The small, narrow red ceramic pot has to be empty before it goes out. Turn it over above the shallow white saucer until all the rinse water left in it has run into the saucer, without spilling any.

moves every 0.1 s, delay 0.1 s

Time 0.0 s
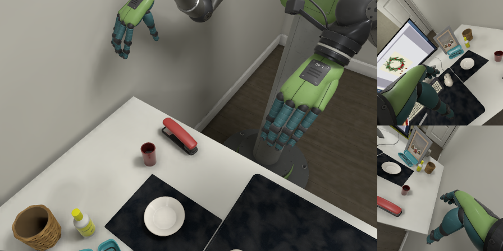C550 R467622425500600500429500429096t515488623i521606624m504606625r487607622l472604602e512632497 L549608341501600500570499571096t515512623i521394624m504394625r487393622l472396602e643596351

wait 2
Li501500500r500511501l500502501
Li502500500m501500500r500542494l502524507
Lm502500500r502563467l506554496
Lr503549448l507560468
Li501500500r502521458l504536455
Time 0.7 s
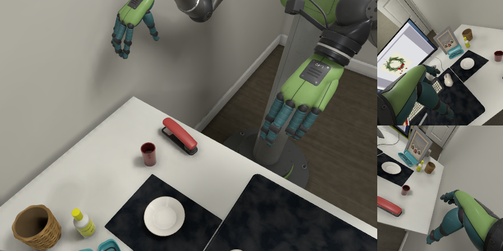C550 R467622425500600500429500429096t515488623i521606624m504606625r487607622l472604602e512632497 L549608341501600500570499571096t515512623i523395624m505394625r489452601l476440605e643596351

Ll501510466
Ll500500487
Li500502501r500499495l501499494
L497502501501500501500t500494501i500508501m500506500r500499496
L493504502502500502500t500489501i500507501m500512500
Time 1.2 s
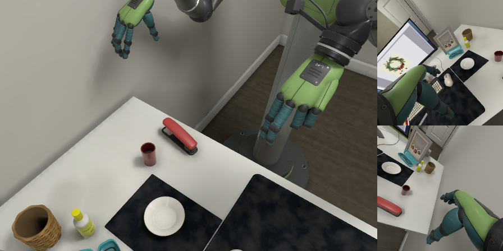C550 R467622425500600500429500429096t515488623i521606624m504606625r487607622l472604602e512632497 L549608341501600500570499571096t515512623i524396625m506394625r490460567l479462561e643596351

L484510505505500505500t500492501i500505500
L475517508508499508500t500495500i500504500
L468523510509499510500t500495501i500503500
L462528512511499513500t500487501i500506501m500505500r500500497l500500498
L460532513512499514500t499500500i500501500m501500500r500499500l500499500
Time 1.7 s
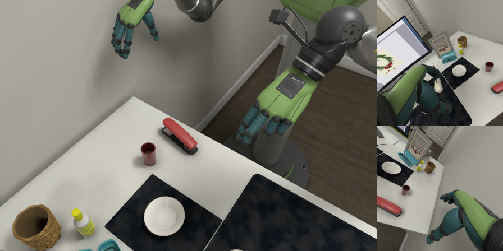C550 R467622425500600500429500429096t515488623i521606624m504606625r487607622l472604602e512632497 L536616345488598513569500572079t515499625i524406626m506406625r490460566l479461559e639602353

L459535513512499513500t500504499r500500501l500500501
L460536513512499513500i500498499l500500501
L461537513511498513500m500499500
L463538512511498513500
L462541512511499513500
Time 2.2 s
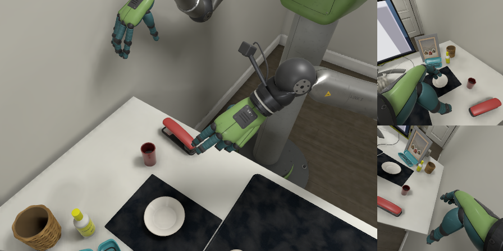C550 R467622425500600500429500429096t515488623i521606624m504606625r487607622l472604602e512632497 L513635353465588533568500573080t515501624i524406625m507406625r490460566l479461560e630617361

L463542512510499512500e483524521
L464543512510499512500e481522522
L465543511510498512500e479520524
L466543511510498511500
L470539510508499510500
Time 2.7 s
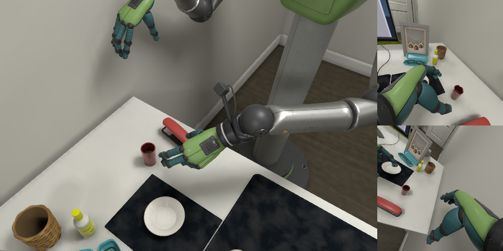C550 R467622425500600500429500429096t515488623i521606624m504606625r487607622l472604602e512632497 L493658360447570548567500574080t515501624i524406625m507406625r490460566l479461560e620629372

L475534508507499508500
L483525504505498506500
L489515502503498504500
L494508501501499502500
hold
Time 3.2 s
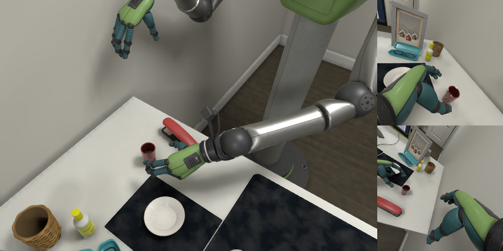C550 R467622425500600500429500429096t515488623i521606624m504606625r487607622l472604602e512632497 L483671363438558554566499576080t515501624i524406625m507406625r490460566l479461560e609633381

L500500500
hold
Lt500498500i500502500
L499502501m500502500
L497505503m500501500
L493511507t500498500i500502500
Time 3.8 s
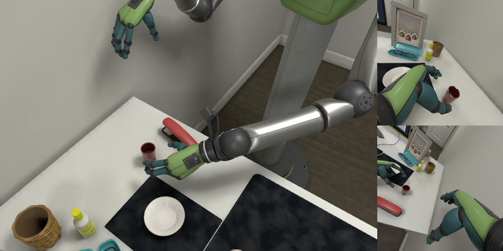C550 R467622425500600500429500429096t515488623i521606624m504606625r487607622l472604602e512632497 L482671363438558553565500576078t515499624i524407625m507406625r490460566l479461560e608633382

L489516511t500493501i500504501m500503500r500500499l500500499
L487520513t500496500i500504500l501500500
L487521513t500496500i500504500m500505500
L488519511t500497500i500504500m500505500l500500501
L490516509t500496500i500504500m500505500
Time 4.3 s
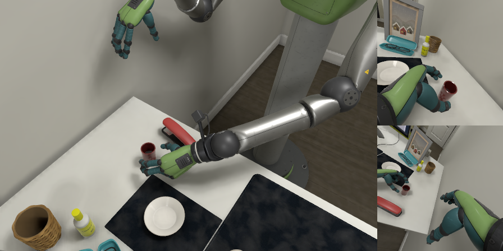C550 R467622425500600500429500429096t515488623i521606624m504606625r487607622l472604602e512632497 L477680369438557554566500575068t515494624i523412625m507410625r490460566l479461559e601634388

L493512507t500496500i500505500m500505500
L495508504t500496500i500505500m500505500
L497504501t500496500i500505500m500505500
Lt500496500i500505500m500505500
Lt500496500i500505500m500505500
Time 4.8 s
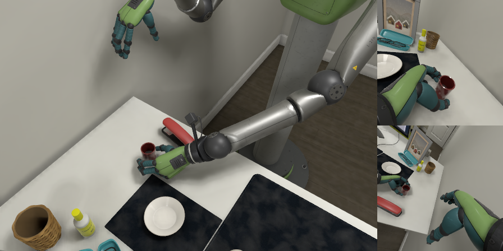C550 R467622425500600500429500429096t515488623i521606624m504606625r487607622l472604602e512632497 L473686372438557554566500575054t515488624i523420625m506418625r490460566l478461560e594633393

Lt500496500i500505500m500505500
Lt500496500i500505500m500505500
Lt500496500i500505500m500505500
Lt500496500i500505500m500505500
Lt500501500i500505500m500505500
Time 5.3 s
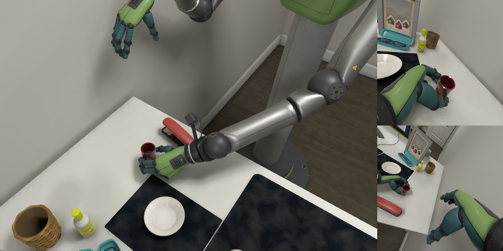C550 R467622425500600500429500429096t515488623i521606624m504606625r487607622l472604602e512632497 L473686372438558554566500576041t515483625i523428625m506426625r490460566l478461560e594633393

Lt500501500i500501500m500505500
Lt500495499i500502499m500501499
Lt501487498i500504499m500502499r500500498l501500498
Lt501481496i499508498m500505497r500500497l501500497
Lt501481496i499509498m499508497r500500497
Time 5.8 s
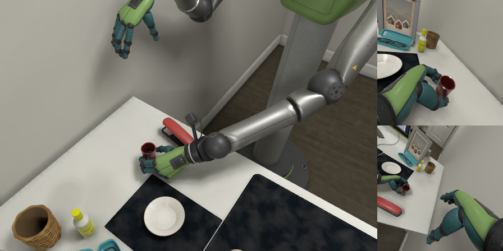C550 R467622425500600500429500429096t515488623i521606624m504606625r487607622l472604602e512632497 L473686372438558554566500576037t515482624i524430625m506430625r490460565l479461559e594633393

L500498500i499510498r500500497l501500497
L500496500r500500497
L501489496r500500497l500500498
L503480490499498500500r500500497l500500498
L507478481497495499500
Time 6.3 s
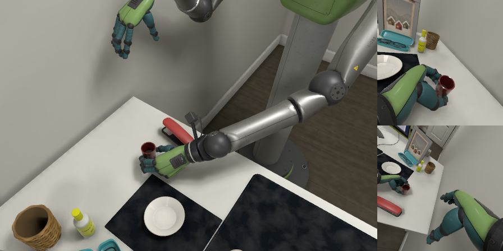C550 R467623425500600500429500429096t515488623i521606624m504606625r487607622l472604602e512632497 L473684372438558553565500576035t514480624i524430625m506430625r490460560l479461555e595633392

L511481473495490499500t503483497r500499498l500499498e520498481
L513484468494487499500e518504491
L515487461493484498500e512511504
L517492453492482498500m500508498r500499499l500499499
L518496449492483498500
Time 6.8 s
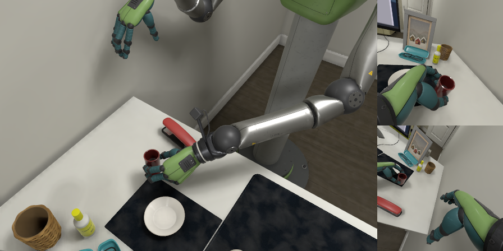C550 R467622425500600500429500429096t515488623i521606624m504606625r487607622l472604602e512632497 L479675355431564534549506587035t515481624i524430625m506430625r490460558l479460553e604635386

L518498448492485498500
L518500449493487498500r499499499l500499499
L517501450494489498500
L515501456496492499500
L511501466498495499500
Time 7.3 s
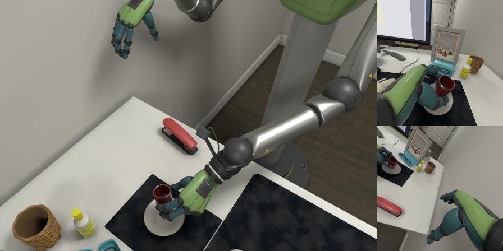C550 R467622425500600500429500429096t515488623i521606624m504606625r487607622l472604602e512632497 L489673327428569507526518595035t515481624i524431625m506430625r490458556l478458551e604636388

L507500477499497500500
L505500486
L503500494
L501500498
hold
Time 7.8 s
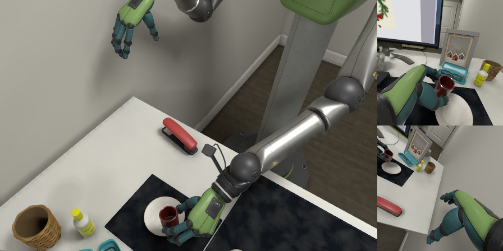C550 R467622425500600500429500429096t515488623i521606624m504606625r487607622l472604602e512632497 L493674315428569502521519596035t515481624i524431625m506430625r490458556l478458551e602632384

hold
L500499500498501498500
L500499500495502497500
L500497499491504494500
L500497498487505491500
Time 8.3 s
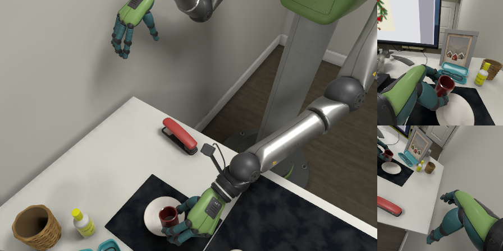C550 R467622425500600500429500429096t515488623i521606624m504606625r487607622l472604602e512632497 L493674315430571501523522595035t515481624i524431625m506430625r490458556l478458551e602632384

L499497497484506490500
L499498499483507489500
L499499499482508488500e500495494
L498501500482508488500e499495495
L498504500484507489500
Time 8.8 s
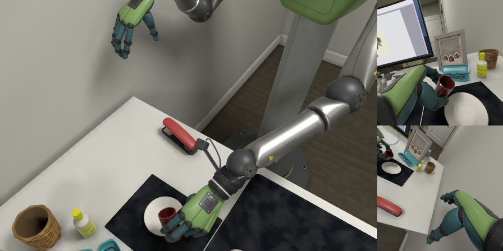C550 R467622425500600500429500429096t515488623i521606624m504606625r487607622l472604602e512632497 L493673314444582486541542581035t515481624i524431625m506431625r490458556l478458551e602630382

L498504500486506491500
L498503500488505492500
L498503501489505493500
L498502501490504494500
L498503501492503494500
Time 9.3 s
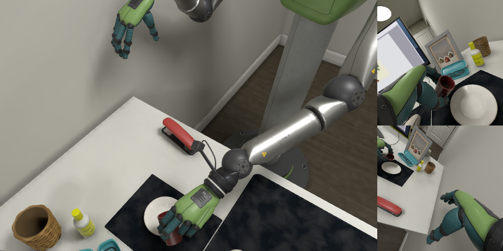C550 R467622425500600500429500429096t515488623i521606624m504606625r487607622l472604602e512632497 L492675313456585470557552563035t516481624i524431625m506431625r490458556l478458551e600629382

L498502501492503495500
L498501501492504495500
L499502502493504495500t501482497m500507498r500499500
L498501501493503495500
L498501501493503495500
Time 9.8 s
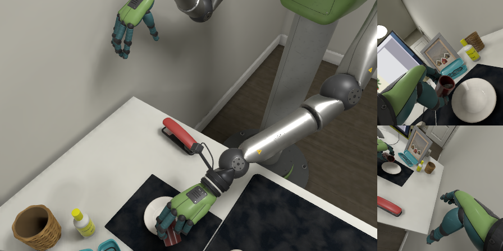C550 R467622425500600500429500429096t515488623i521606624m504606625r487607622l472604602e512632497 L491676313463584460567554551035t516481624i524431625m506431625r490458556l478458551e598628383

L498500502492503495500
L498500502492503495500
L498501502493503495500
L498500501493503495500
L498500502492503495500
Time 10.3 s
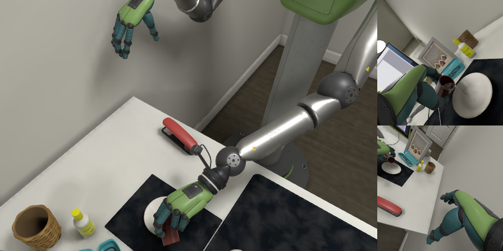C550 R467622425500600500429500429096t515488623i521606624m504606625r487607622l472604602e512632497 L491677313468581450575554540035t516481625i524431625m506431625r490457556l478458551e597628385

L498500502492504495500
L498500502493504495500
L498499502492503495500
L497499503492503495500
L498500503493503495500t500482496m500507498
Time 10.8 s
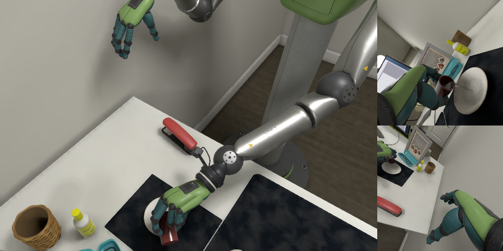C550 R467622425500600500429500429096t515488623i521606624m504606625r487607622l472604602e512632497 L490676314472576441582551527035t516481625i524431625m506431625r490457556l478458551e596628385

L498499502493503495500
L498499503492504495500
L497499504491504495500
L497499504490504494500
L497498505489505493500e500498497
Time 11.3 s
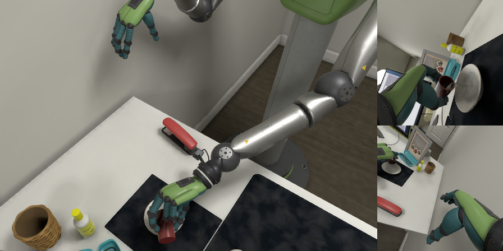C550 R467622425500600500429500429096t515488623i521606624m504606625r487607622l472604602e512632497 L489676315475569432588546514035t515481624i524431625m506430625r490457556l478458551e595628386

L497498506486506491500
L497498508484507489500
L495498510483508488500
L496498509482508488500
L497499509481508488500
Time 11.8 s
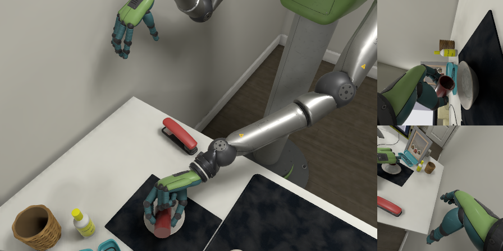C550 R467622425500600500429500429096t515488623i521606624m504606625r487607622l472604602e512632497 L487674318477553418595530492035t515481624i524431625m507430625r490457556l478458551e595628385

L497500509481508488500
L498500507483507489500
L499500505486506490500
L499500504490505493500
L499500502494503496500
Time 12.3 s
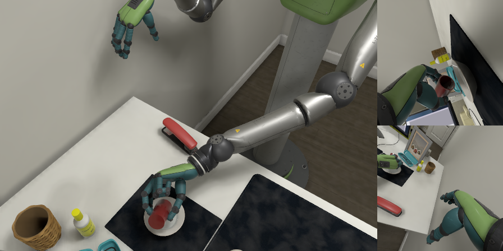C550 R467622425500600500429500429096t515488623i521606624m504606625r487607622l472604602e512632497 L485673322474529408596503474035t515481624i524431625m507430625r490457556l478458551e596628385

L500500501497501498500
hold
hold
hold
Lt502482496i498510497
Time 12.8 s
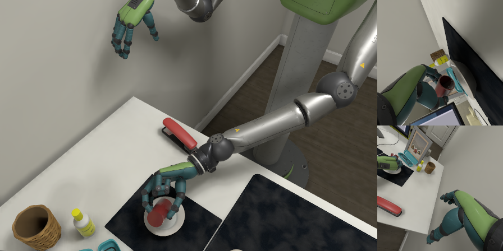C550 R467622425500600500429500429096t515488623i521606624m504606625r487607622l472604602e512632497 L485673323473525407596497471035t515481624i524431625m507430625r490457556l478458551e596628385

hold
hold
hold
hold
hold
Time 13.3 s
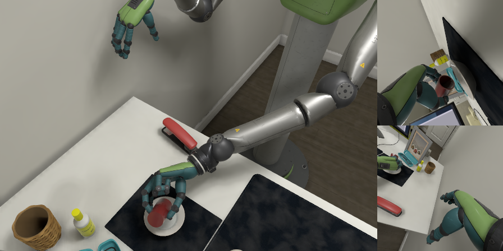C550 R467622425500600500429500429096t515488623i521606624m504606625r487607622l472604602e512632497 L485673323473525407596498471035t516481624i523430625m506430625r490457556l478458551e596628385

hold
hold
hold
hold
hold
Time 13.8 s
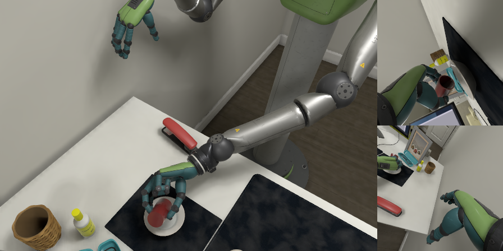C550 R467622425500600500429500429096t515488623i521606624m504606625r487607622l472604602e512632497 L485673323473525407596498471035t516481624i523430625m506430625r490457556l478458551e596628385

L500500499502499502500
L500499498506498504500
L501499496511495507500
L502499493516493510500
L503500491521491513500
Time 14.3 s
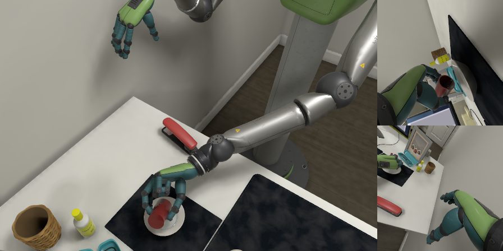C550 R467622425500600500429500429096t515488623i521606624m504606625r487607622l472604602e512632497 L485673322475532409597506475035t516481624i523430625m506430625r490457556l478458551e596628385

L504500489524490516500
L505500489524490517500
L505500489524489516500t500482496i499510498
L506500489524489516500
L506499490523490516500e503498495
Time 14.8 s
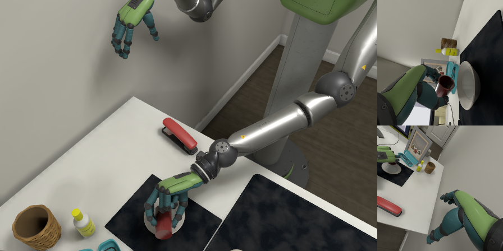C550 R467622425500600500429500429096t515488623i521606624m504606625r487607622l472604602e512632497 L488675317477561425592538503035t516481624i523430625m506430625r490457556l478458551e595628386

L507499492524490516500
L505497496524489516500
L504497501524489516500
L503495505524490516500
L502493509524491515500
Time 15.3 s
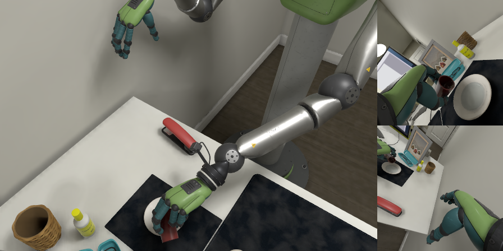C550 R467623425500600500429500429096t515488623i521606624m504606625r487607622l472604602e512632497 L490675315467581452573554542035t515481624i523430625m506430625r490457556l478458551e598629384

L500492515525492515500
L497491521525492515500
L496492526526493515500
L493494532526496514500
L490498537527498513500
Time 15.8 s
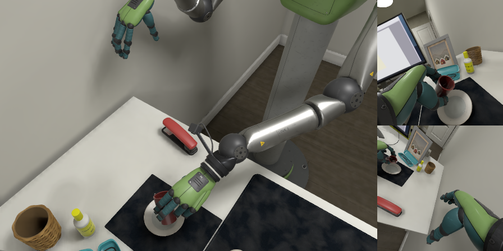C550 R467623425500600500429500429096t515488623i521606624m504606625r487607622l472604602e512632497 L489671326447584485548544576035t515481624i523430625m506430625r490457556l478458551e603634386

L487502542526501511500e503506506
L485505546525504510500
L485507547522508507500
L483509550519512504500
L483513546513516502500
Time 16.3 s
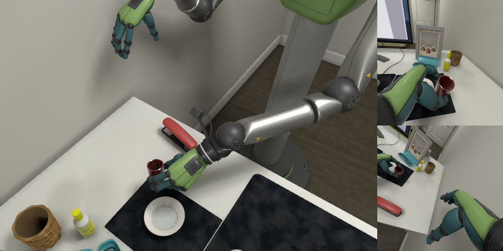C550 R467622425500600500429500429096t515488623i521606624m504606625r487607622l472604602e512632497 L481672351432569525546513588035t514481624i523431625m506430625r490457556l478458551e604637390

L485518541509517501500
L489520529506512501500e485490500
L492521520503507501500t503482496m500508497
L496518511501504500500
L499513504
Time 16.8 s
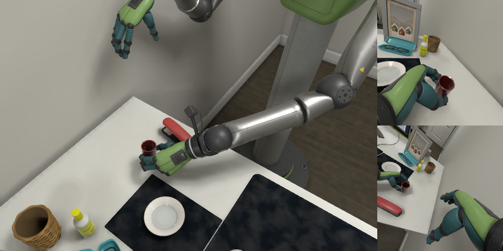C550 R467622425500600500429500429096t515488623i521606624m504606625r487607622l472604602e512632497 L474681371439561551565501576035t514481624i523431625m507430625r490457556l478458551e598633389

L500509501
L500506501
hold
L500501499
hold
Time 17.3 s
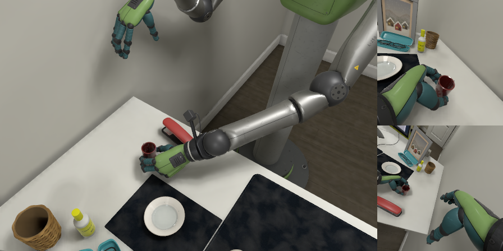C550 R467622425500600500429500429096t515488623i521606624m504606625r487607622l472604602e512632497 L473686373440561552566501575035t515481624i523430625m507430625r490457556l478458551e595633391

hold
Lt502485497i499508498m500506498
Lt501494499i500503499m500502499
Lt500501500i500499500m500499500
Lt500501500i500499500m500499500
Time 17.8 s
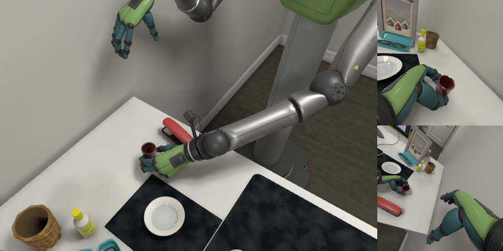C550 R467622425500600500429500429096t515488623i521606624m504606625r487607622l472604602e512632497 L473686372440561552566501575036t516481624i524430625m507430625r490457556l478458551e595632391

Lt500501500i500498500m500498500
Lt500502500i500498500m500498500
Lt500505500i500494500m500494500r500500501l500500501
Lt500509500i500489500m500489500r500500503l501502503
Lt500506500r500501504l501503504
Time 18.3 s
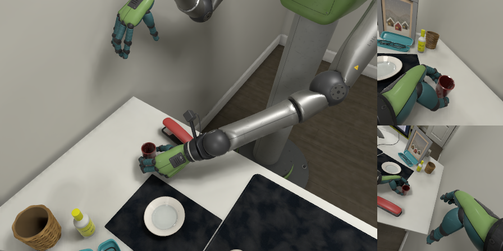C550 R467622425500600500429500429096t515488623i521606624m504606625r487607622l472604602e512632497 L473686372440561552566501575044t515485624i524426625m507426625r490457556l478458551e595632391

Lt500502500r500502507l500501504
Ll500500503
Lr500499503l500500503
Lt500501500i500498500m499498500r500500502
L501497499t500507500i500493500m499493500
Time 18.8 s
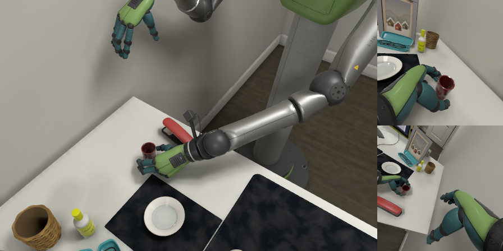C550 R467622425500600500429500429096t515488623i521606624m504606625r487607622l472604602e512632497 L473686372440561552566501575058t515490624i524417625m507417625r490459564l478460557e595632391

L504494497t500512500i500488500m500488500l501500501
L508488493t500513500i500487500m500487500r500501501
L512482490l501500501
L516474486
L520469483
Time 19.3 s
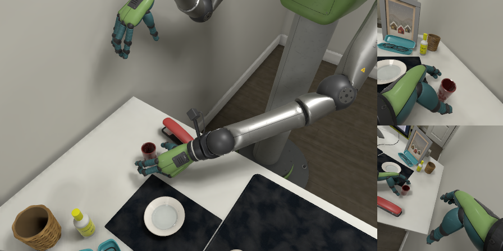C550 R467622425500600500429500429096t515488623i521606624m504606625r487607622l472604602e512632497 L476681370440561551566501576087t515504624i524402625m506402625r490460566l479460559e600633387

L522466482
L522465482e527494478
L520467483
L518472484
L513480489
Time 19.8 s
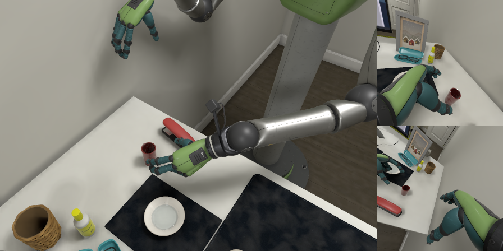C550 R467622425500600500429500429096t515488623i521606624m504606625r487607622l472604602e512632497 L488663360440562551565501576089t515505624i524401625m506401625r490460566l479460559e615631377

L507488494
L503494497
hold
hold
hold
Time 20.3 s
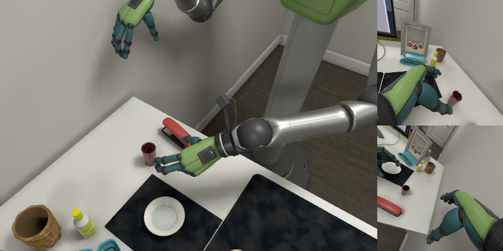C550 R467622425500600500429500429096t515488623i521606624m504606625r487607622l472604602e512632497 L492657357440561551566501576089t515505624i524401625m506401625r490460566l479460559e619630373

hold
hold
hold
hold
hold
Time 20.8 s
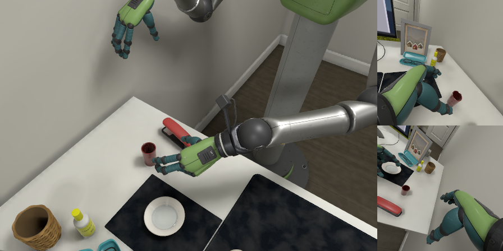C550 R467622425500600500429500429096t515488623i521606624m504606625r487607622l472604602e512632497 L491657357440561552566501576089t515505624i524401625m506401625r490460566l479460559e618630374

hold
hold
hold
hold
hold
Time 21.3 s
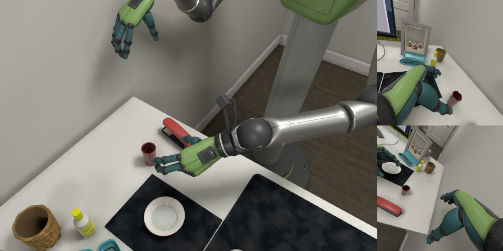C550 R467622425500600500429500429096t515488623i521606624m504606625r487607622l472604602e512632497 L491657357440561552566501575089t515505624i524401625m506401625r490460566l479460559e618630374

hold
hold
hold
